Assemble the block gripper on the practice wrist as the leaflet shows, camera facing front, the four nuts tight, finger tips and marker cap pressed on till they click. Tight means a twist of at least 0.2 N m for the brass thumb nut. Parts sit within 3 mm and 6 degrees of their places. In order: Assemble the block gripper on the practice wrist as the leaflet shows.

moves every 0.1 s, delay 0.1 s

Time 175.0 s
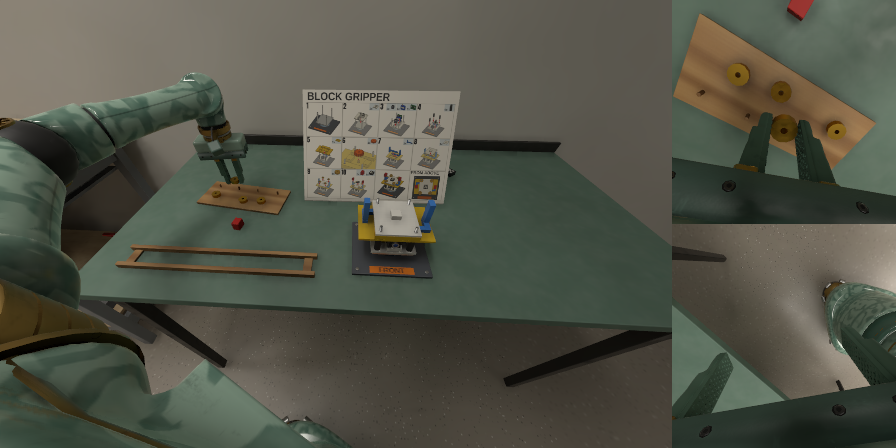C545 R610567247500600500448500415110e629535181 L434593381500600500401500489024e399538317 E529546

L547479485
L548483485499501500500
L548485485
L548488484
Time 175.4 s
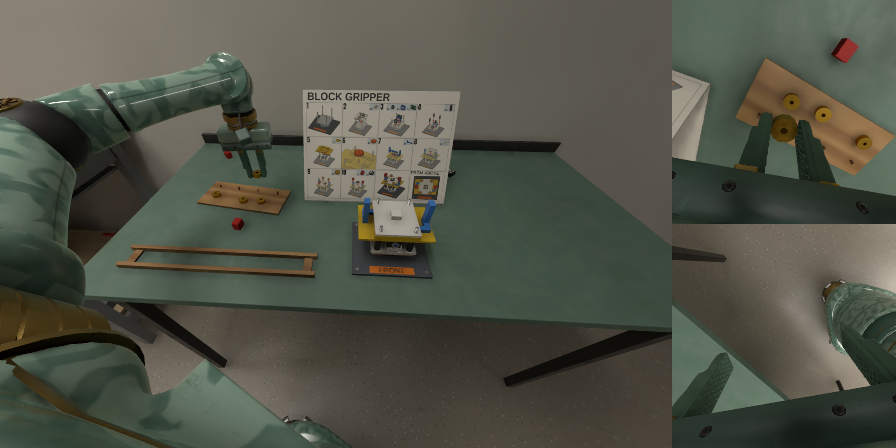C545 R610567247500600500448500415110e629535181 L454585374499600500401499490024e405534321 E529546

L548490484
L548491484500501499500
L549492484
L549493484
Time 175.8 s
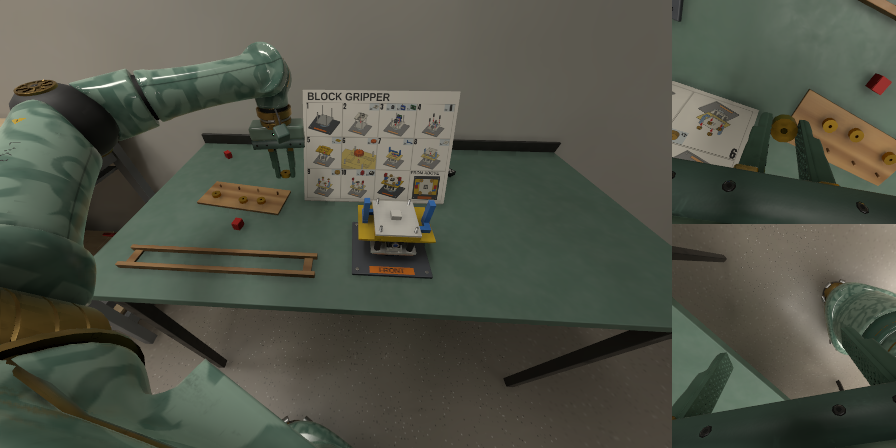C545 R610567247500600500448500415110e629535181 L475581368500600500400500490024e416530326 E529546

L548494484500501500500
L549495484
L549496484
L548497485
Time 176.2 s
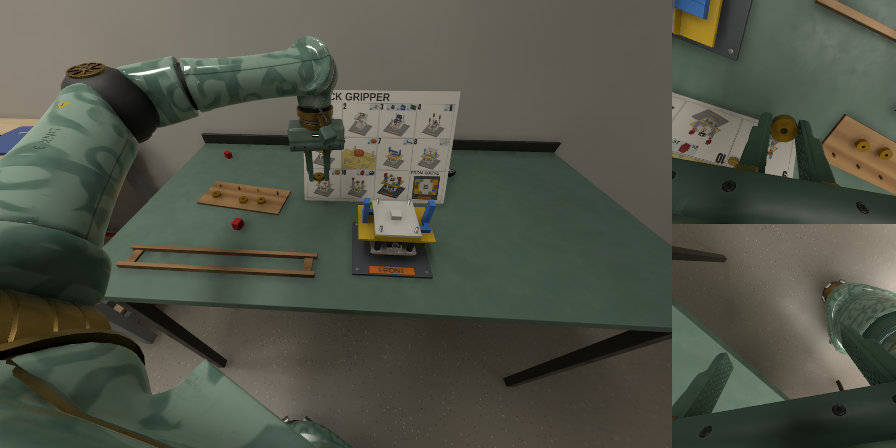C545 R610567247500600500448500415110e629535181 L496580361499600500400499491024e431527330 E529546

L549497484
L549498484500501499500
L547498484
L540499487
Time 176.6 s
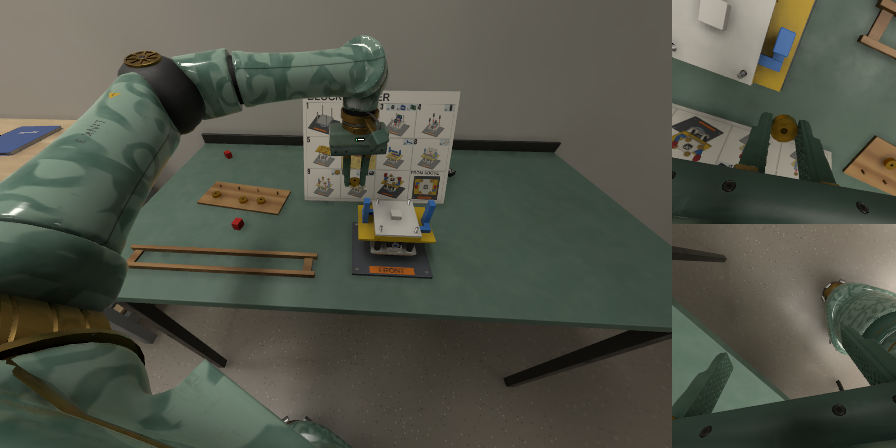C545 R610567247500600500448500415110e629535181 L517579354499600499400499492024e448525331 E529546

L529499490
L516499495
hold
hold
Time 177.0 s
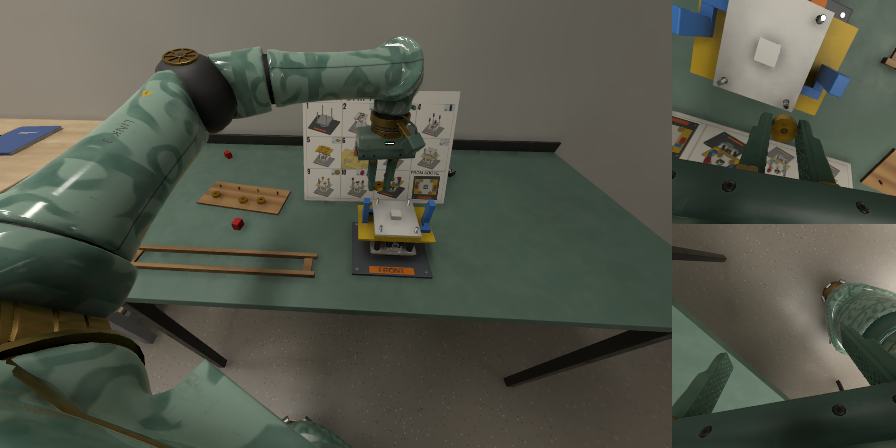C545 R610567247500600500448500415110e629535181 L525579352500600500400500492024e456524331 E529546

hold
L499506494
L500512489
L500510492500500501500
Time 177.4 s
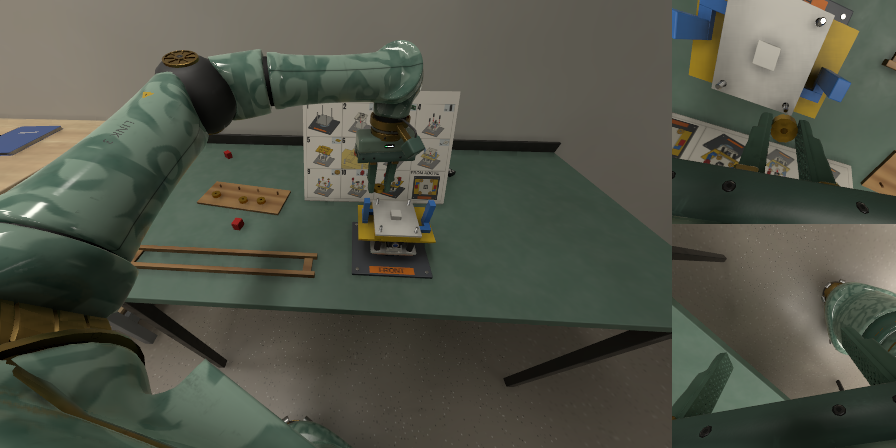C545 R610567247500600500448500415110e629535181 L525581350500600500400500492024e455525331 E529546

L500506497
L500504499
L499505499
L499506499
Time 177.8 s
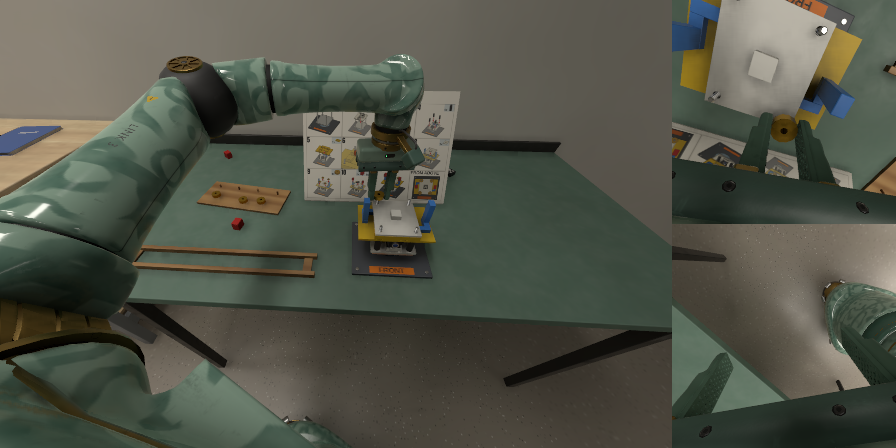C545 R610567247500600500448500415110e629535181 L525584349499600500400499492024e455527331 E529546

L500508500500504499500
L500506500500524500500
L499502500501545500500
L499502500500556500500
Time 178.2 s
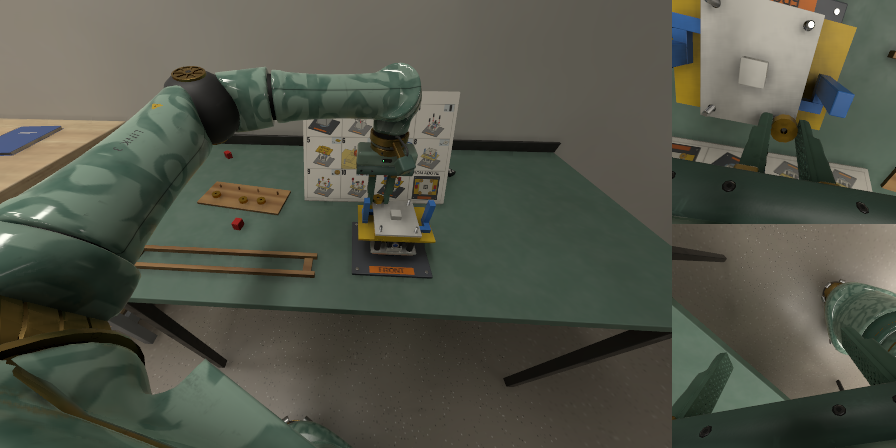C545 R610567247500600500448500415110e629535181 L525586349500600500403499525024e455531332 E529546

L499502500500554500500
L499501500500534500500
L499501500500513500500
hold
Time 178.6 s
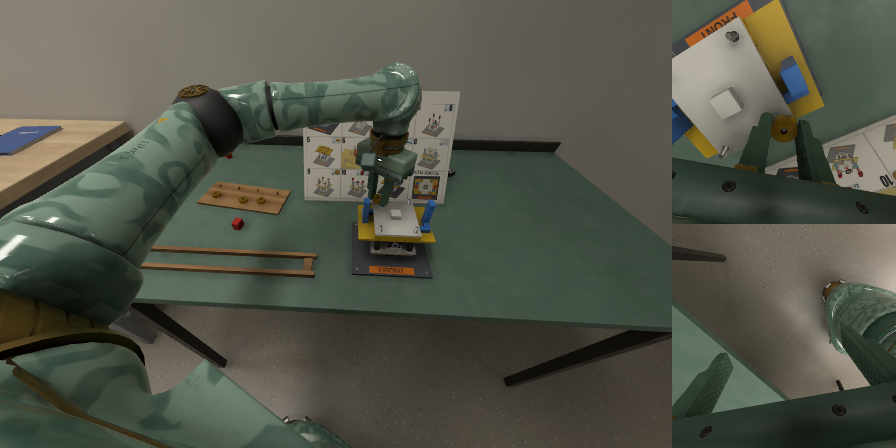C545 R610567247500600500448500415110e629535181 L525586349500600500428500570024e454534332 E529546

hold
L499502500500501500510
L499502500500501500507
L500500500500500500500
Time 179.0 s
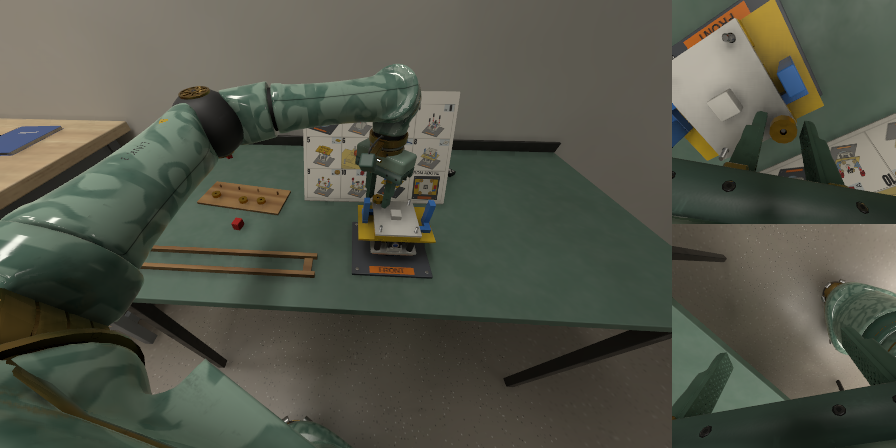C545 R610567247500600500448500415110e629535180 L525587349500600500429500570031e454535332 E529546

hold
L497499501500500500515
L493499506
L489499504
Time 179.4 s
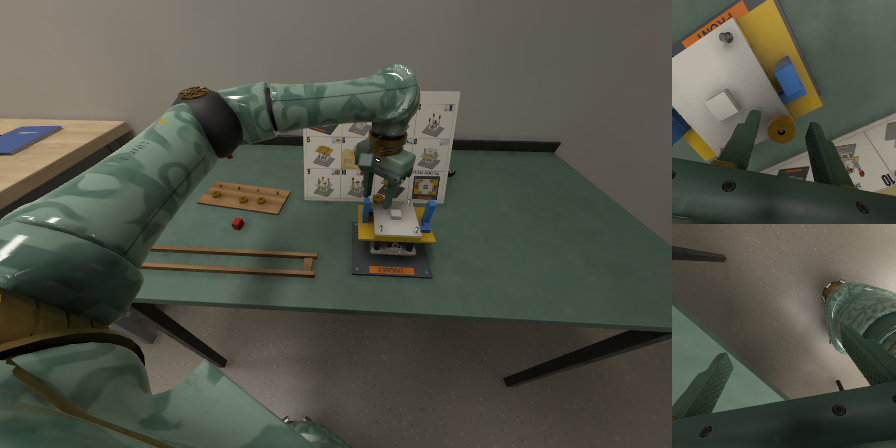C545 R610567247500600500448500415110e629535181 L524586350500600500429500570046e454535332 E529546

L488500496
L488500493
L487499496
L487499503
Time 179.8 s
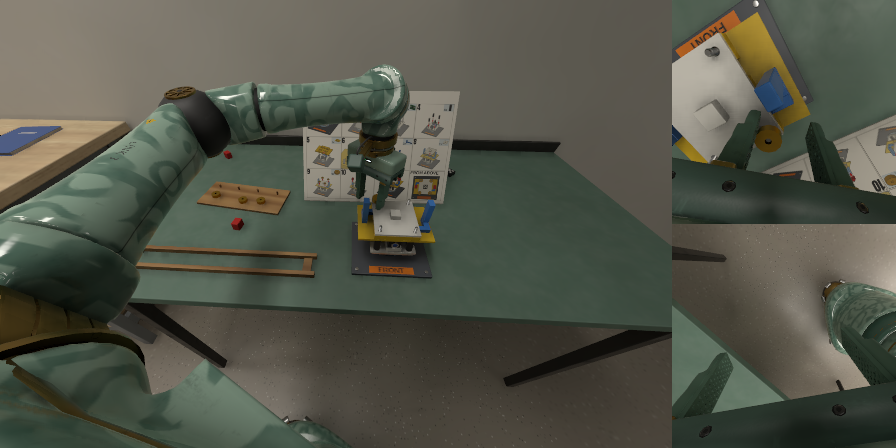C545 R610567247500600500448500415110e629535181 L519586349500600500429500570047e448535333 E529546

L486499510
L488500514
L493500513
L503500514
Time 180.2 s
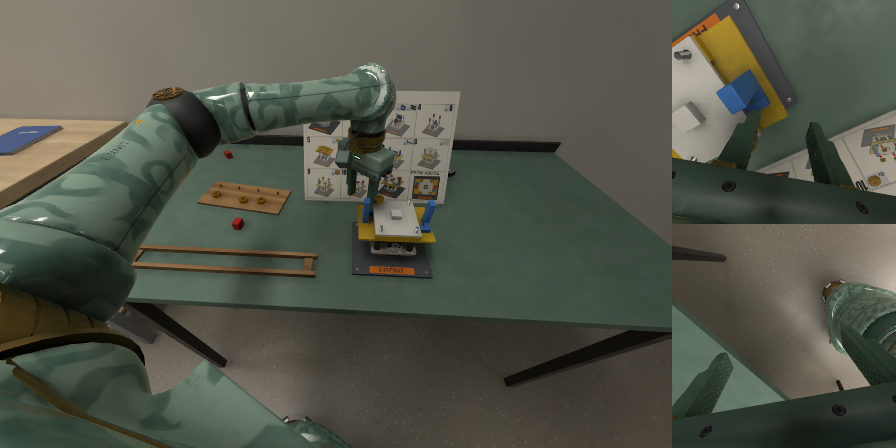C545 R610567247500600500448500415110e629535181 L515586353500600500429500570046e445535333 E529546

L515500518
L520500517
L518499508
L515499497
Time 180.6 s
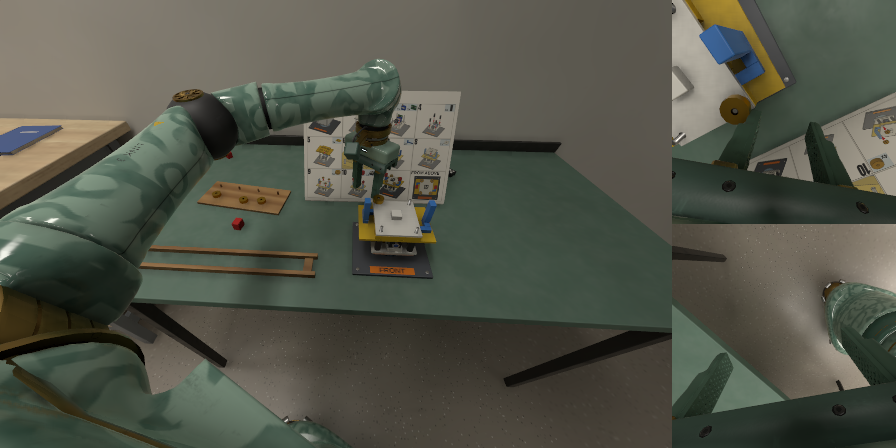C545 R610567247500600500448500415110e629535180 L520586359499600500429500570045e453536332 E529546

L515499489
L513499484
L507499483
L496499481
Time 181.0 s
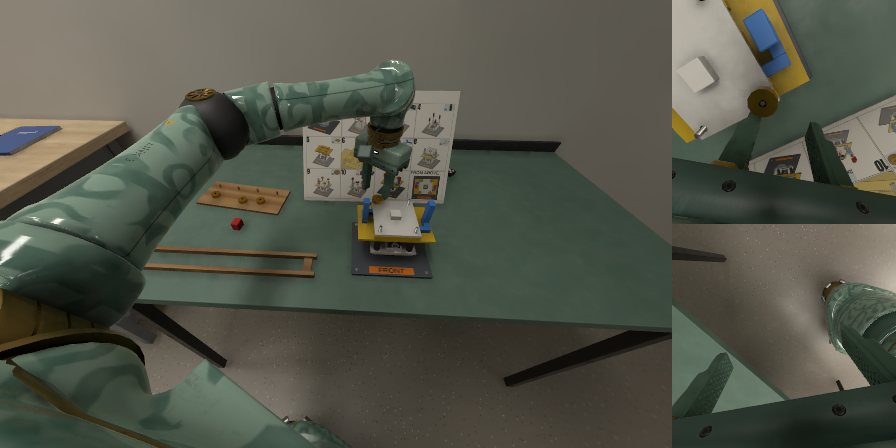C545 R610567247500600500448500415110e628535180 L525586355500600501428499570046e456535332 E529546

L484499479
L479499482
L482499491
L485499501
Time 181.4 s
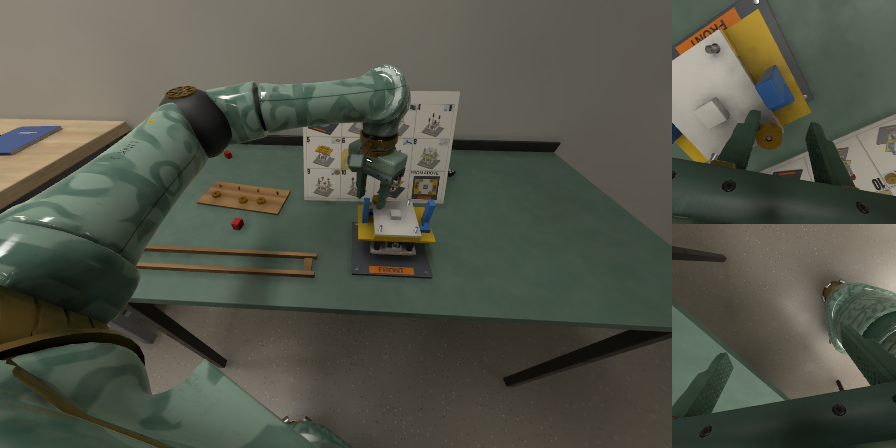C545 R610567247500600500448500415110e629535181 L519586349500600500429500570047e448535333 E529546

L485500509
L487500514
L493500513
L504499513
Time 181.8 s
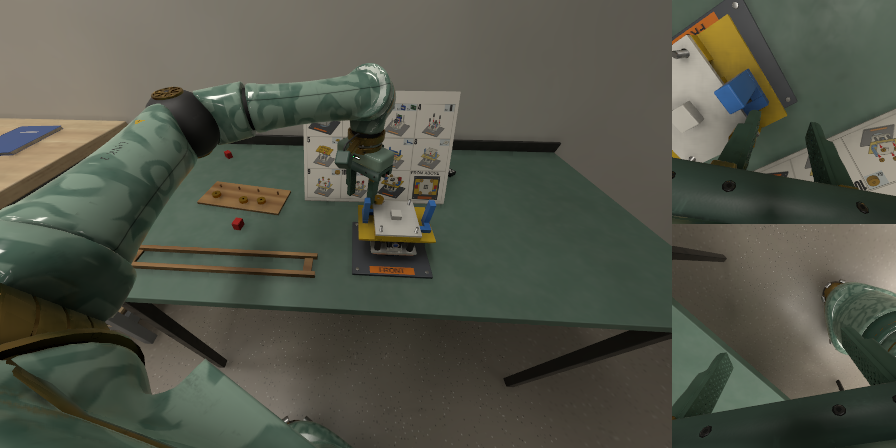C545 R610567247500600500448500415110e629535180 L515587353500600500429500570046e445535333 E529546

L515499518
L520499517
L518499508
L515499497
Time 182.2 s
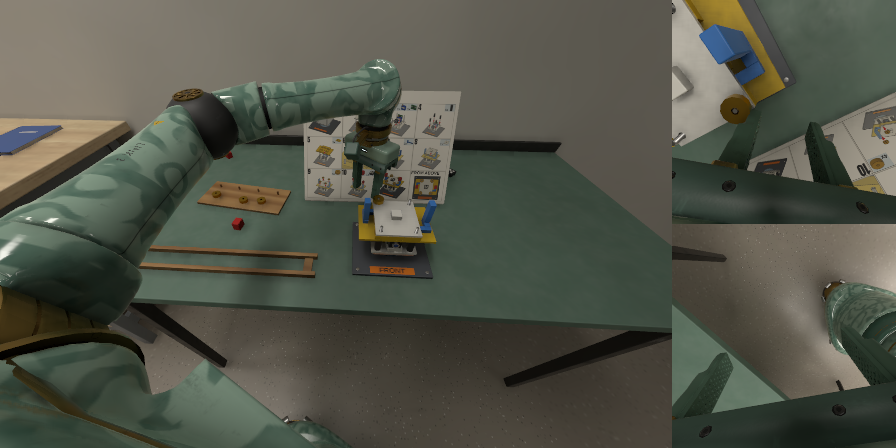C545 R610567247500600500448500415110e629535180 L520587359499600500429500570046e452535332 E529546

L515499489
L513499485
L507499484
L496499482
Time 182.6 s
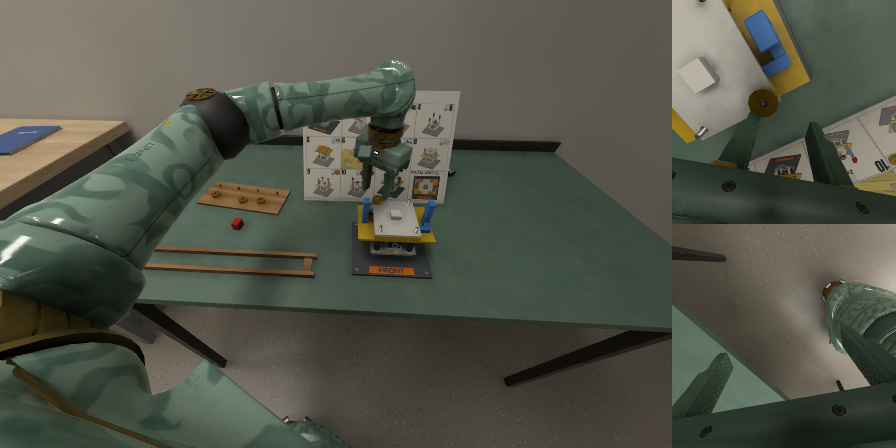C545 R610567247500600500448500415110e628535180 L525586356500600501428499570046e456535332 E529546

L484499478
L479499481
L482499491
L485499501
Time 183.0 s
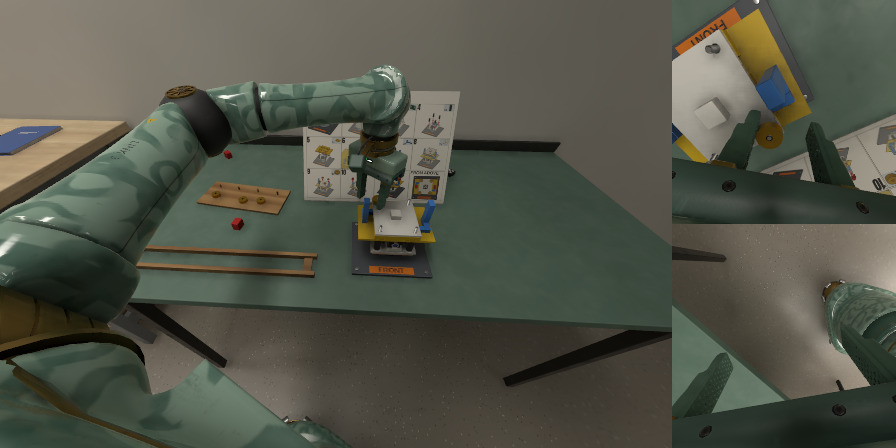C545 R610567247500600500448500415110e629535181 L520587349500600500429500570047e448535333 E529546

L485499509
L487499514
L493499513
L503500514
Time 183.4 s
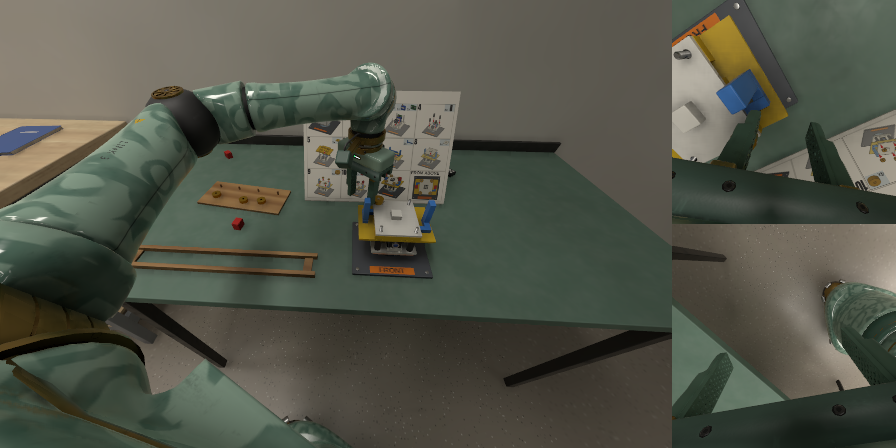C545 R610567247500600500448500415110e629535181 L515586353500600500429500570046e445535333 E529546

L515500518
L520500517
L518500508
L515500497
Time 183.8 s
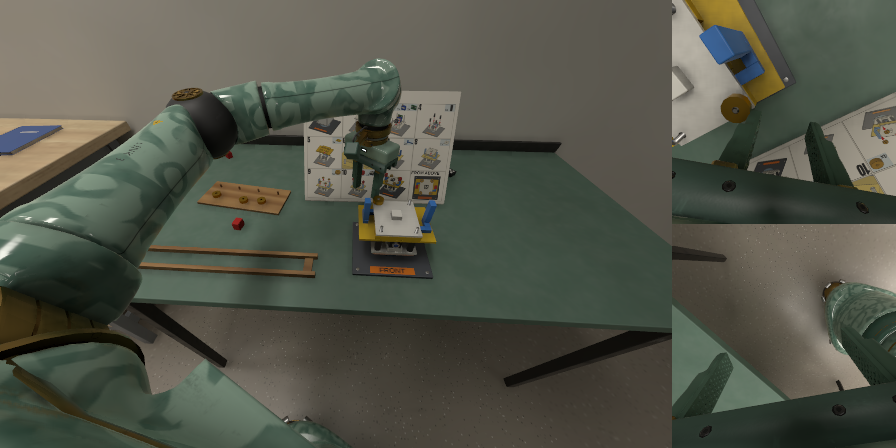C545 R610567247500600500448500415110e629535180 L520586359499600500429500570045e454535332 E529546

L515500488
L513500484
L507500484
L501500481
